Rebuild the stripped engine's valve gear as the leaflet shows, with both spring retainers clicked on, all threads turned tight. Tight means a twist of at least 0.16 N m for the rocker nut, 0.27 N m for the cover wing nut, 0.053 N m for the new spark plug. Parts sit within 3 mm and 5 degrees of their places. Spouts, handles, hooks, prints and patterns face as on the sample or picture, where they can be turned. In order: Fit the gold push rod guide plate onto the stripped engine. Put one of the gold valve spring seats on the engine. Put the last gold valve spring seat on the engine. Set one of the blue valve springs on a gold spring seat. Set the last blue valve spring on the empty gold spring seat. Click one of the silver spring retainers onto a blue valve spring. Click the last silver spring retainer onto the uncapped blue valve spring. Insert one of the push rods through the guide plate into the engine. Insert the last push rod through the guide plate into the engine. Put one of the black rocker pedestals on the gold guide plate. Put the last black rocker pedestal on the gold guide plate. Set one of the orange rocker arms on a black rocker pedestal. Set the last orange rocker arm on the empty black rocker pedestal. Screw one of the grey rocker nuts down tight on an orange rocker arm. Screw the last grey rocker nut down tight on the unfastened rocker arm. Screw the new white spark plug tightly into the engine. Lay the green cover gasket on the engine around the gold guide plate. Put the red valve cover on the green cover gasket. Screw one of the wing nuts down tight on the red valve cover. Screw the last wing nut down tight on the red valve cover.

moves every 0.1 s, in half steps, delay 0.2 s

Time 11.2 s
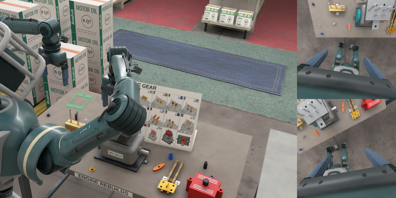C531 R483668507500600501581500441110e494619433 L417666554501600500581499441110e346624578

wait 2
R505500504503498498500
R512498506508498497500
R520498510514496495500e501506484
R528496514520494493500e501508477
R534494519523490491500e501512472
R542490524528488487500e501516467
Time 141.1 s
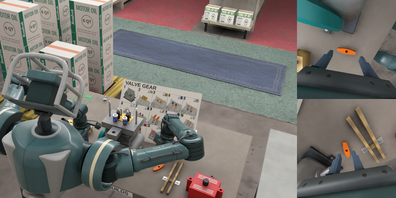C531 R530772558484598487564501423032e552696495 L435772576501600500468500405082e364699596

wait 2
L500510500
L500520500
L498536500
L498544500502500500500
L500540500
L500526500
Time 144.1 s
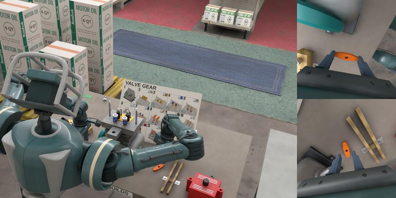C531 R530772558484598487564500423032e552696495 L436762576501600501467501406069e364692595

L523392501500502500500
L527394502500504500500
L531396501
L535396502e535448483
L542398502500502500500e542446479
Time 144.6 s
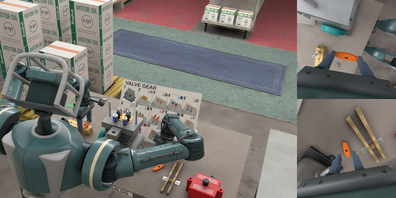C531 R530772558484598487564500423032e552696495 L441734576501600501464501407069e368679592

L548402503
L557408505500502500500
L565416507
L570436508
L572460509502502500500
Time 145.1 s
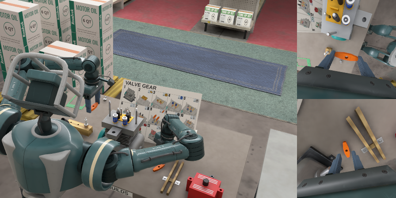C531 R530772558484598487564500423032e552696495 L453708577501600500462500407069e382667586

L572484509e570490473
L570506510e564500476
L560528508e554512485
L549542509e542522494
L532542507e527520500
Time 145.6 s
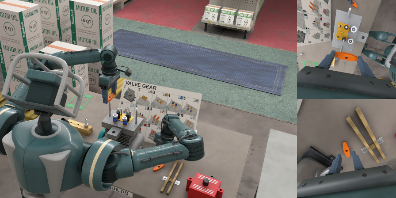C531 R530772558484598487564500423032e552696495 L472702579501600501461501408069e400666580

L517534502
L506522501
L500512500
hold
hold
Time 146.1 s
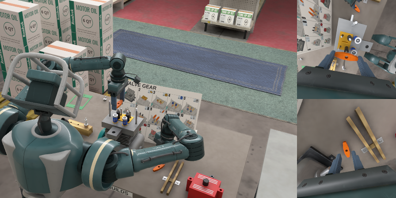C531 R530772558484598487564501423032e552696495 L478710580501600501461501408069e404670581

L500500500
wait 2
R498508499 L500510500499502502500
R497520497 L500520500
R494536493 L500526500
R492544492 L498526500
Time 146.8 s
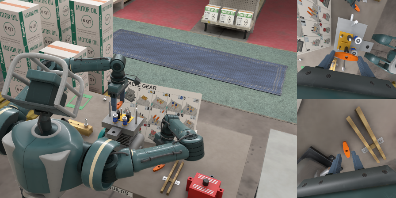C531 R529774558484598487564500423032e552697495 L478713580500600500461500408069e404671581

R492536494 L498524500
R495526497 L500522500
R498512499 L502512500
L500504500
hold
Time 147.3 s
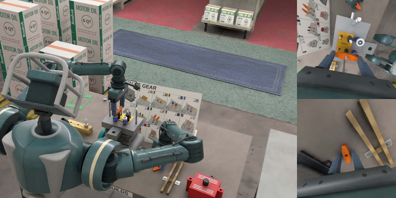C531 R528782557484598487564500423032e552700496 L478718580500600500461500408069e403674583

hold
R500500502502500500468 L500500500500500500510
L500500500500500500509
R500500500
hold
hold
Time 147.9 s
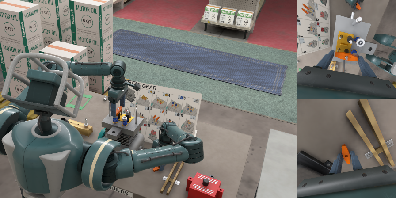C531 R528782557484598488564501423020e552700496 L478719580500600500461500408078e403674583

hold
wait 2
R500486500 L500486500
R500468500 L498470500
R500438502500496500500 L489462505500496500500
R500414502498494499500 L476466510500492500500e477478499
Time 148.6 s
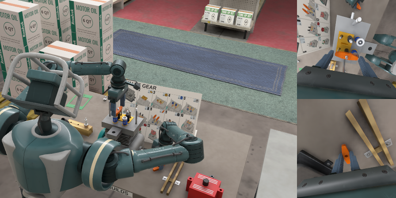C531 R528779557484598488564501423019e552699495 L478716580500600500461500408078e403673582

R499398502498492499500 L454480521500486500500e453482511
R495392503500490500500 L431496531500482500500
R491390506500490500500e495460495 L416516543500480500500
R487392507500490500500e491456504 L407528549500478500460
R484392510500488500500e488456509 L406536552500476500460
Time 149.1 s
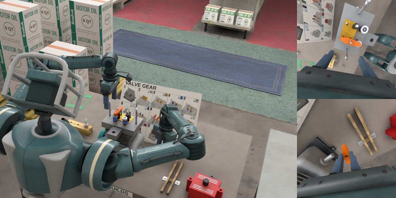C531 R527753557485598487570501428019e551690492 L464712587500600501473501404078e390670586

R480392511500488500500e485458516 L408540553500474500460
R475396514498488500500e481458523 L410544555500474500464
R469396518500488500500e478458528 L413546556500474500500
R462400522500486500500e473456533 L415550556500476500500
R457404525500486500500e467454541 L415550556500474502500
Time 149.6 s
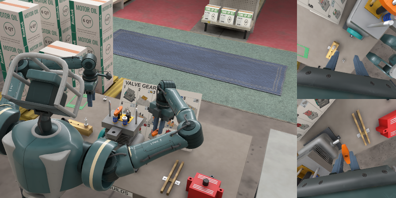C531 R521725561487598485577501436019e547679497 L440723601501600501496501400037e365677591

R447412529500486500500e460454547 L415552558500474502500
R438422534500484500500 L418552559500474500500
R430440535500484498500 L420552559500474500500
R426458536500486500500e446460550 L420554561500474500500
R430482533500488500500e448464541 L422554560500474500500
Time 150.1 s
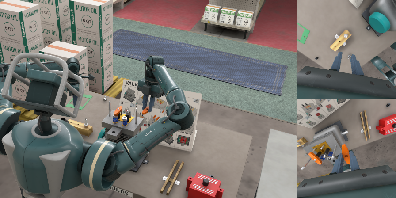C531 R507703568490598483585500448019e537667509 L418737616501600501519501402028e347685590

R435504530500488500500e458480539 L422556560500474500500
R446526523500488500500e473500533 L424556560500474500500
R457540517500490502500e486510526 L422556562500472500500
R472540505500492502500e497512515 L424558562500472500500
R485532499500494500500e504510507 L425558563502472501500
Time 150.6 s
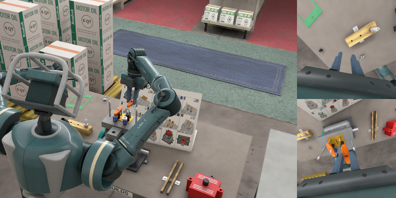C531 R491705575492598482590500457019e527664518 L398751632501600500542500409028e337693587

R495522497500496500500e503506503 L425558563502472501500
R498512499 L428556561500474500500
L437550554500476500500
L449542545502480500500
L465530533502486500500e509506504
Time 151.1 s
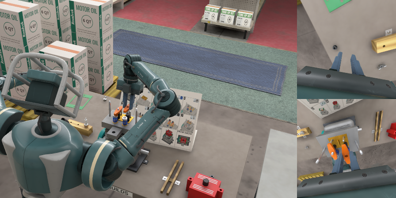C531 R489710575492598482592500460019e528665519 L379766648501600500563500422028e336700587

L477518522502490500500e510502508
L489508513
L496506507500498500500
hold
hold
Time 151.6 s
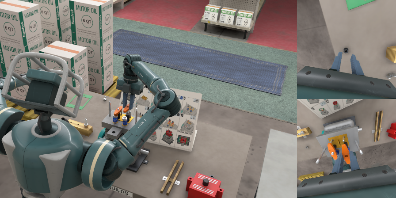C531 R489710575492598482592500460019e528665519 L373771654501600501569500428028e337702588

hold
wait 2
R500512500 L500508500
R500522500498498500500 L498520500
R500528500 L498536500500502502500
R500526500 L500544500
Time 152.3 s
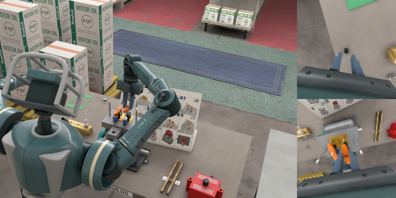C531 R489712575492598482592500460019e528666520 L373772654501600501569500428028e338702589

R500524500 L500538498
R500522500 L500526500
R500514500 L500512500
L500504500
hold
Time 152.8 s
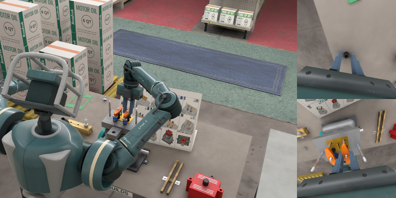C531 R489718575492598481592500461019e529668520 L373781654500600501569501427028e339706589

hold
R500502500500500500510 L500500500500500500472
R500502500500500500509
hold
hold
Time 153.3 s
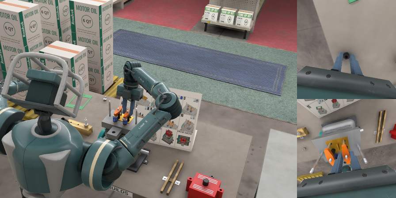C531 R489718575492598481592500461028e529669520 L373781654500600501569501427016e339706589

hold
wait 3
R500486500 L500486500
R502468500502502500500 L502468500500496500500
R506444501501506498500 L512440491500484500500
R515428501503512497500 L526420479500472500500
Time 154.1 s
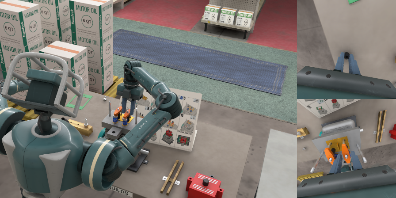C531 R489715575492598481592500461028e529667520 L373778654500600501569501428015e339705589

R526432498503514495500e493470479 L538410470500464500500e487456491
R541450490503514495500e504478472 L546410462500460500500e492456494
R560476485503514495500e520492464 L554412458498460499500e497460495
R575494480503516497500e535504457 L557416455498460499500e503464497
R588514474503516495500e544514450 L563420454500462500500e510464500
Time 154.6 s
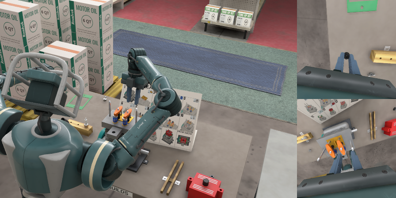C531 R498701574493599485587498450028e529662514 L383756646501600501588500453015e336695587

R596530471505518495500e548522445 L564422451500462500500
R599542468505518495500e548530443 L566424451500460500500
R597548468505518495500e544532444 L568428451498460500500
R593552469503516495500e539534447 L572432450498460499500
R592554472503516497500e535536448 L574432449500460498500
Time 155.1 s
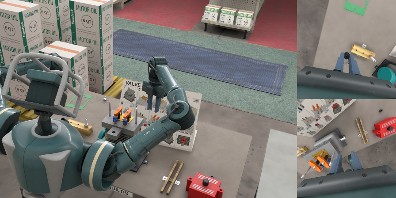C531 R522709566495599490577497437028e541668500 L400735633500600501599500486015e340685587

R591558470503516497500e531536449 L574436447500460500500
R589558470505516497500 L576438447500462500500
R588560471505514497500 L578440446500462498500
R588562471503514497500 L579444444500460498500
R586564471503514497500 L581446443500460500500e563456495
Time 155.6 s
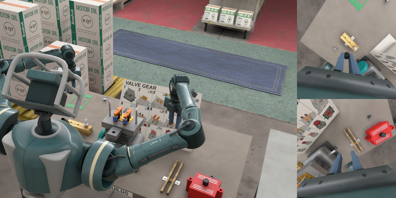C531 R546724558496600495568498426028e549678487 L419719619501600501598499521015e351675588

R586566473503514497500 L583450443500460500500e566454490
R584568472503512497500 L585454444500460500500e571458487
R582570472503510497500 L587458444500460498500e575462486
R580572472503510497500 L589462441500460498500e578466481
R578574475503510497500 L590468439500462498500e581470478
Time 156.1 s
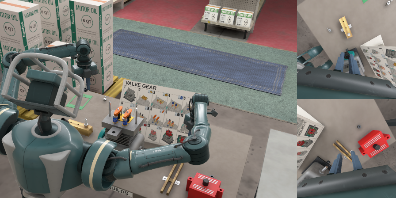C531 R568742551498600498558499419028e553687479 L441706604500600501584499555015e370664586

R572578476503510497500 L593476441500462500500e584476473
R569580477503510497500 L593484441500460500500e587478469
R555578481502508500500 L591498441500462498500e583486468
R540568486502506500500 L586510446500464498500e577494469
R521552495 L572526456500468498500
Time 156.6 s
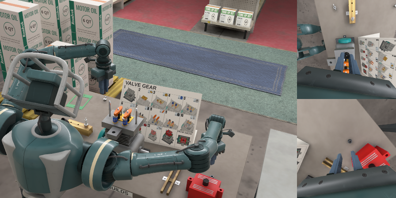C531 R586762544499600500551501414028e554695478 L465700588500600500560500580015e392658578

R512536497501502498500e503522503 L554536466500474500500
R504522499 L532540480500480500500
R501512498 L516534490500486500500
L505522497
L500512500500496498500
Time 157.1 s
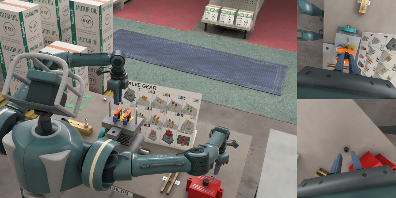C531 R590772543500600501549501413028e554699479 L478709580500600500541500591015e403660575

hold
L498500500500500500500
hold
hold
hold
L500506500
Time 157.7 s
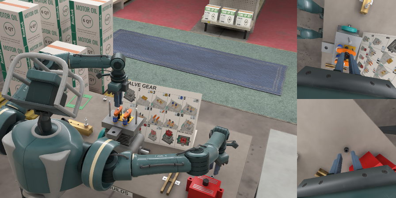C531 R590772543500600501549501413028e555699479 L478710580501600500539500592015e403661575

L500514498
L500518500
L500516500
L500512500
L500512500
hold
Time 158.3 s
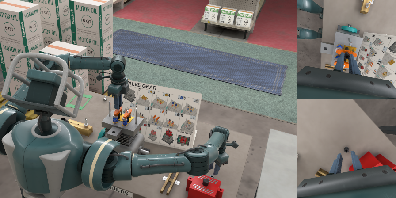C531 R590771543500600501549501413028e555699479 L478713580501600500539499592015e403662576

L498506500
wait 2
L498506500500544502500
L498506500500592502500e500516510
L498506500500614502500
L498506500500616502500
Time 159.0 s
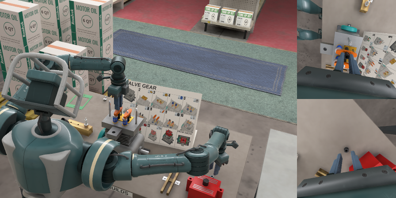C531 R590772543500600501549501413028e554699479 L478714580501600500557499582015e403664577

R500500502 L498506500500616500500e501518512
L498506500500616500500
L500506502500616502500
L500506502500616502500
L500506502500618500500e504518509
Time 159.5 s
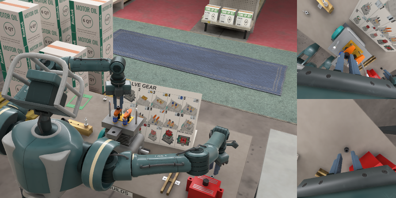C531 R590771543500600501549501413028e554699479 L478714580501600500600499493015e403669580

L502504501500618500500
L502504501500616502500
L502504501500616500500e508518506
L502504500500616500500
L504504499500616500500
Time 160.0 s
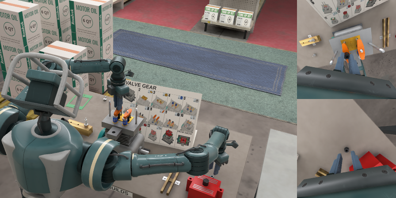C531 R590771543500600501549501413028e554699479 L478714580501600500545500411015e404673583

L504504499500616500500e505514503
L504504499500618500500
L503504497500618500500
L503504497500618500500e505512503
L503502497500618500500
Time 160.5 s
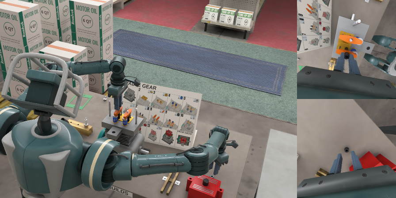C531 R590771544500600501549501413028e554699479 L478714580501600500446500416015e405678584

L503502495500616500500
L503502495500616500500e498494499
L501502496500618500500
L501502496500618500500e500500500
L501502496500616502500
